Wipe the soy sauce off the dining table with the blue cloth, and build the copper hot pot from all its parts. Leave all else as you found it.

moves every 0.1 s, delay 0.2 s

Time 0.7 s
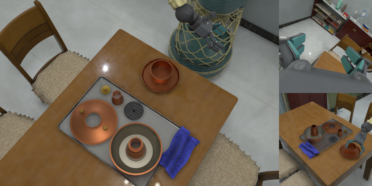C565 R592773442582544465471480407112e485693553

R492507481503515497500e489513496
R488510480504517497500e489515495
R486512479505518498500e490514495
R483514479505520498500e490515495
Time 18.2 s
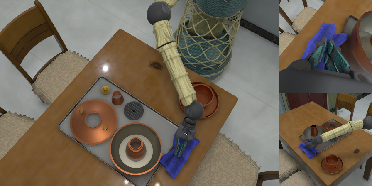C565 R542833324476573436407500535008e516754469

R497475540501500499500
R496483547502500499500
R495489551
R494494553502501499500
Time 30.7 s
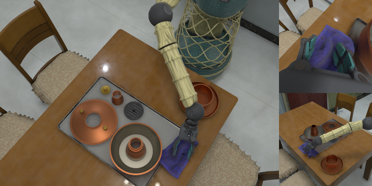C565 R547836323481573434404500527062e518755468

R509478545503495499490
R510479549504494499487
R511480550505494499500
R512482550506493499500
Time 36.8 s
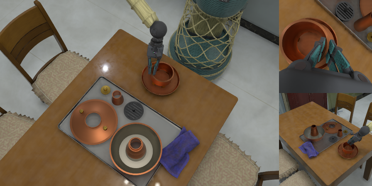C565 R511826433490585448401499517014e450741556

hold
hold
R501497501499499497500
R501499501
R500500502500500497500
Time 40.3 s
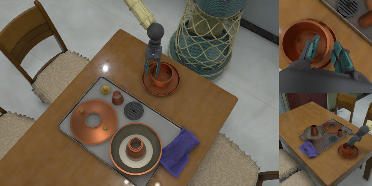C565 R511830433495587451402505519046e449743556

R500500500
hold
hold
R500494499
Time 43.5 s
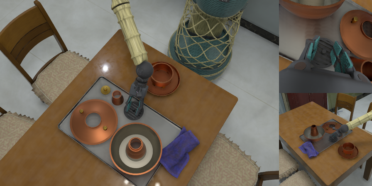C565 R485837380475577441408500539046e465743518

R501499500500498500475
hold
hold
hold
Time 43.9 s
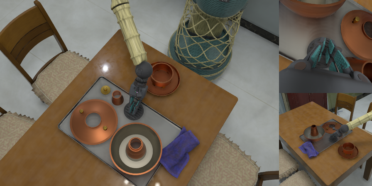C565 R485838380477577441407500537013e465743518

hold
hold
hold
R501498500
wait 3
R502489502
R505480505
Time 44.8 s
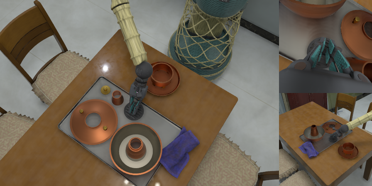C565 R486838379477577441407500537013e465743518

R513471512500499500500
R521466519
R527465525500498500500
R531468530
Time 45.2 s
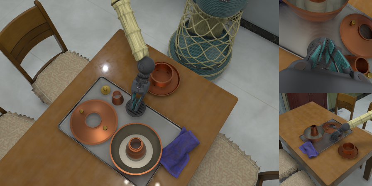C565 R489829383477577440407500536013e464740521

R531470533500498500500
R529473536500498500500e492491525
R527478540500498500500
R526485544500498500500
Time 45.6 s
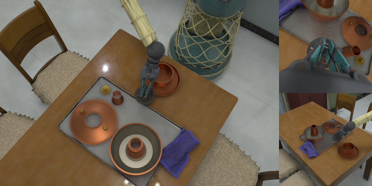C565 R502815396479576439406500533013e462733531

R528494545501497500500
R528502544
R528507540501499500500
R525511536500499500500
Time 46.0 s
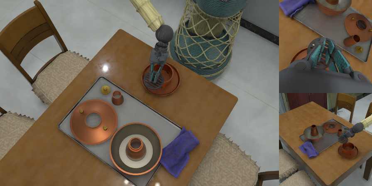C565 R513810414481576438405500530013e457731543

R519512526
R512511516
R507507507
R503502503
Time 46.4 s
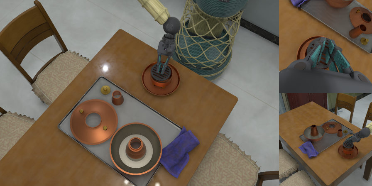C565 R522815428481576438404500529013e455732547

hold
hold
hold
R501501500501500500500
R502502500
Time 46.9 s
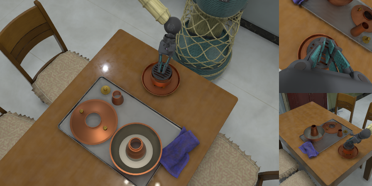C565 R523816429481576438404500529013e455733547

R502503500
R501504500
R501505501
R501504501
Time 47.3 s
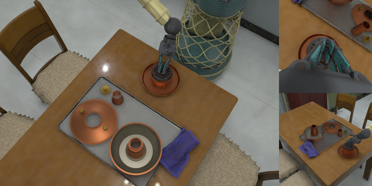C565 R524817429481577439404500529013e456733546

R501504500
R500504500
R500504500
R501504501
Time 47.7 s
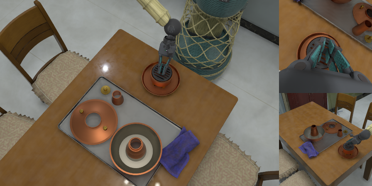C565 R524820429481577439404500529013e456733545

R501504501
R501504500
R501504500
R501504501
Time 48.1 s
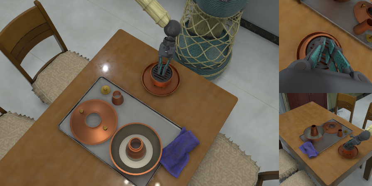C565 R524822429481577439404500529013e455734544

R500504501
R500504500
R501504500
R501504500
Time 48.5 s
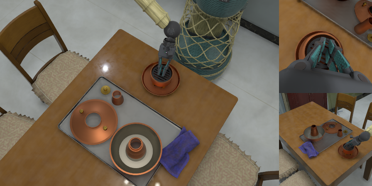C565 R524824429481577439404500529013e455735544

R501504501
R501504501
R500504500
R500504500
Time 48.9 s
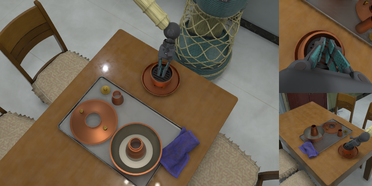C565 R524826429481577439404500529013e455736543

R501504501
R501504501
R501504500
R501503500
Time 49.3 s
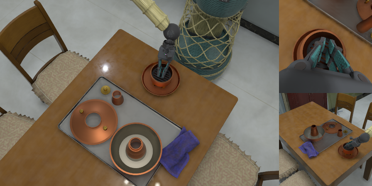C565 R524829429481577439404500529013e455737542

R501499500
hold
R500499500
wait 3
R501500500500500500521
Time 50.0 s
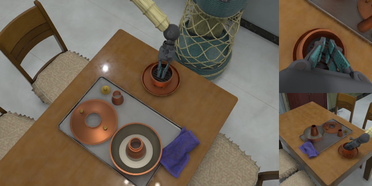C565 R524830429481577439404500529013e455737542

hold
hold
hold
hold
hold
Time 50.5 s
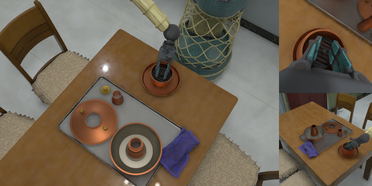C565 R524830429481577439404500529034e455737541

R500490499
R499479495
R496469485
R493465475500500500540
R489464465500500500540
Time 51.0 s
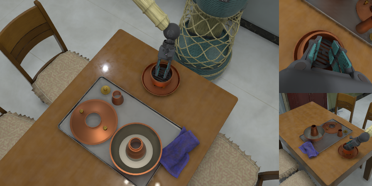C565 R523825428481577439404500529035e456735543

R487467459500500500540
R486471455499500500540
R486474453499500501527
R485478451
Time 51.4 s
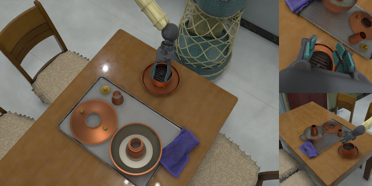C565 R519811414482577439404500529073e460728540

R484481450
R484485450498500500500e514501473
R483487449e514504471
R483491448e516505469
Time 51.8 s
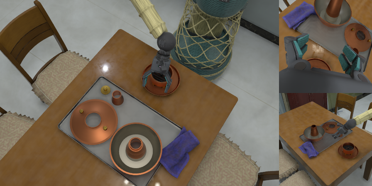C565 R512801393481577439404500529100e467724530

R483492448499501501500e518507467
R483493448498501501500e519509467
R483494448
R482495449
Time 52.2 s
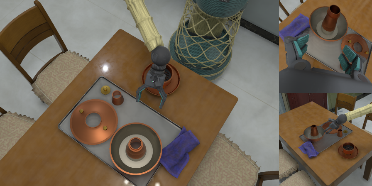C565 R505796370481576438404500530100e474726516

R482496449
R483497450498500501500
R484499455
R488503466
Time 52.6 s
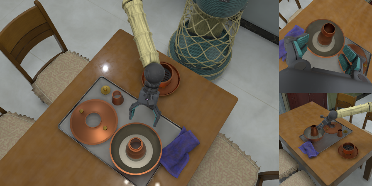C565 R497794348481576438404500530100e484731500

R492505477
R496504489
R498501497
hold
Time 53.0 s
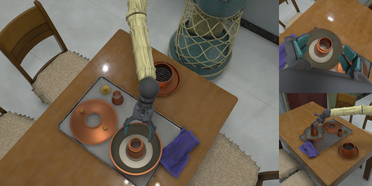C565 R492794332481575437404500529100e492740488

hold
hold
hold
R499508497
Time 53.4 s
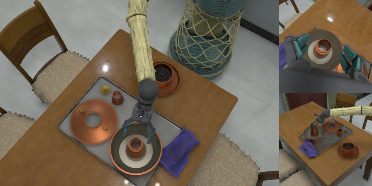C565 R491795331480575436404500530100e493740488

R498516492
R497525488
R497528487
R497524490
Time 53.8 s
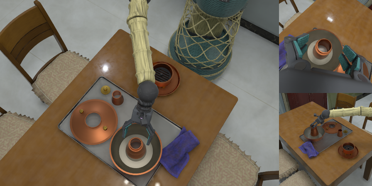C565 R491798330480575437404500530100e494743486

R498516493
R500509497
R500504499500501501460
R500501500500502501460
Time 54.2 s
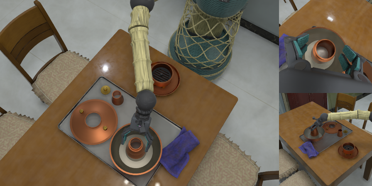C565 R489809325481575437404500530100e497750481

R501500500500502500460
R501500501500502500460
R500500501500501500490
R500500500500500500490
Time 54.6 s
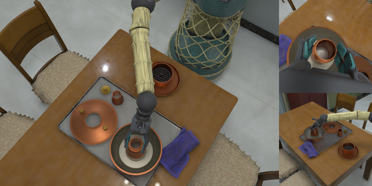C565 R489810325479575437405500532065e498750481

R500500500500500500490
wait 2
R502492502
R503483506
R507473515
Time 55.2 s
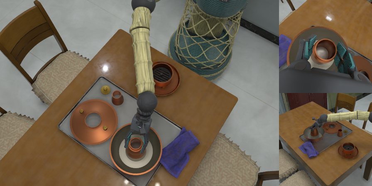C565 R489810325478575437405500533065e498750480

R511465525
R517465537500499500500
R519470544
R520475549
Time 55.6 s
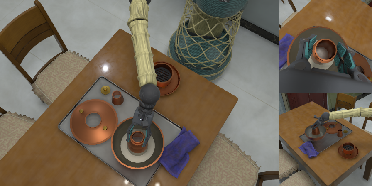C565 R492801332478574437405499533065e494742486

R520478550
R521479550
R521479550500499499500
R520480551
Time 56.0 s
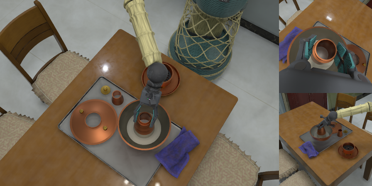C565 R500792353478574437405499532065e484728502

R518482552501499500500
R518484552
R519486552501499500500
R518488553
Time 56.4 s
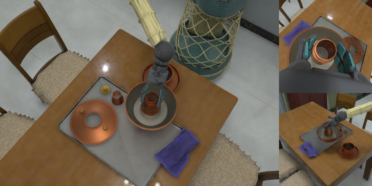C565 R508785374479574436405499531065e476720519

R517491553500499500500
R516495554
R516497554
R515500553501499499500e483507533
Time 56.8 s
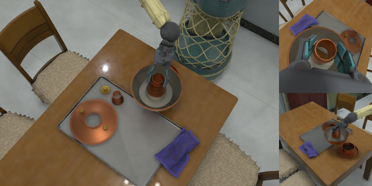C565 R515782397479574436405499530065e469716534

R515502551
R512504545
R510505537
R508506526
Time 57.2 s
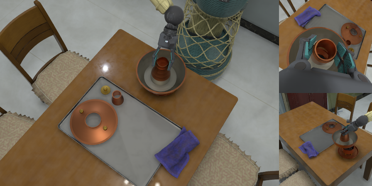C565 R521784419480574436404500529065e462718549

R505505516
R503501507
R502498503
hold
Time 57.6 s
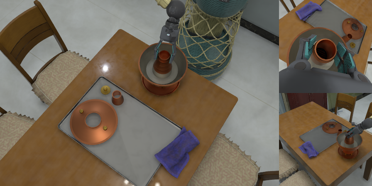C565 R523787429481575436404500529065e458721556

hold
R501498501499500501500
R502500501498500501500
R503501501498500501500
R502500501498500500500
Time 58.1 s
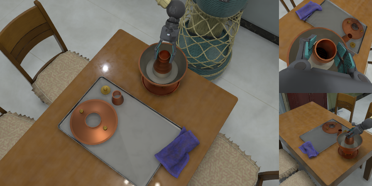C565 R523787429480574436404500529065e458721556

R502500501
R501502502
R501503502500500501500
R501503501
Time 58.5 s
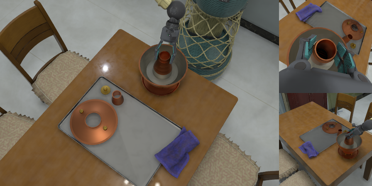C565 R524789429480572434404500529065e458722556

R502502501
R501502502
R501502502
R501502501
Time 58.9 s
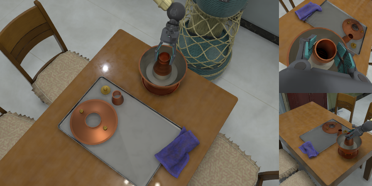C565 R524792429480572434404500529065e458722555

R501501501
R501503501
R501497501
hold
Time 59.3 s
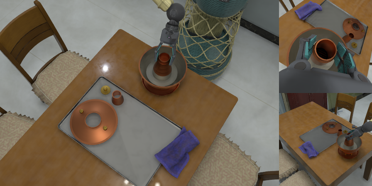C565 R524793429480572434404500529065e457723555

hold
hold
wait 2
R501500500500500500533
hold
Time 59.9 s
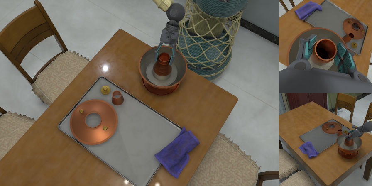C565 R524793429480572434404500529065e457723555

hold
hold
hold
hold
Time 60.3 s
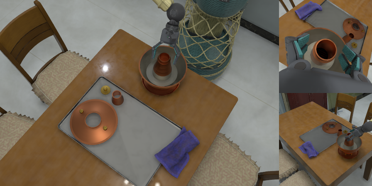C565 R524793429480572434404500529098e457723555

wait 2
R500493495
R498487488
R493486476500499500500
R486488465500498500510
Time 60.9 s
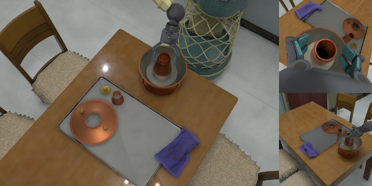C565 R524792428480572434404500529098e458722554

R478493459500498500500
R471498458500498500500
R466506462500498500500
R462512466500497500500
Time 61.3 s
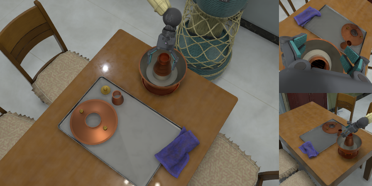C565 R518787415481573434404500527108e460720549

R459518471500497500500
R457521475500497500500
R456522478499496501500
R456523480499496500500
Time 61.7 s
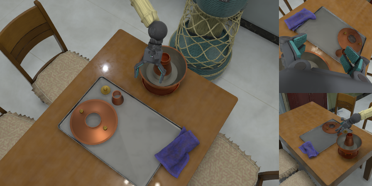C565 R502792399484573434403500523108e460724544

R456524481500496500500
R455524482500497500500
R454523482500497500500
R454522483500497500500
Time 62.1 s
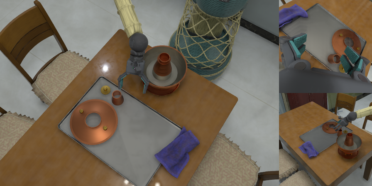C565 R483802390488574433402500517108e457732542

R454521483500497501500
R453519482500497501500
R453517482500497500500
R453517482500497500500
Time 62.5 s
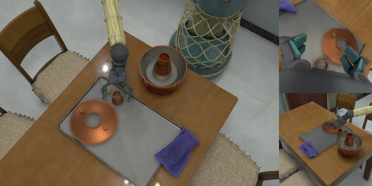C565 R463811382491574433401500513108e456740537

R456517482
R461515482499499500500
R471513485
R481511490500500501500
